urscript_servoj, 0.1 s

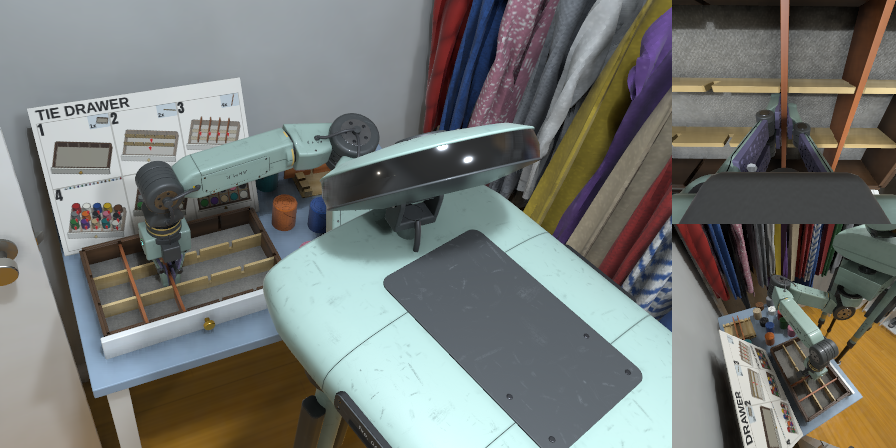R joints 45 106 -83 125 -73 86 92, 585 133 26, 0 0 -100, 20 98 0, 5. Torso joints 581. Base. Camera -184 469 1056, 49 -50 -72, -61 -78 12
servoj([0.7788, 1.8582, -1.4494, 2.1835, -1.2663, 1.5051, 1.6116])
rq_move(244)
set_torso([0.581])
set_base([0.000, 0.000, 0.0000])

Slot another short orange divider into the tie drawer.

servoj([0.7788, 1.8577, -1.4511, 2.1845, -1.2679, 1.5038, 1.6121])
rq_move(214)
set_base([0.000, 0.000, 0.0001])
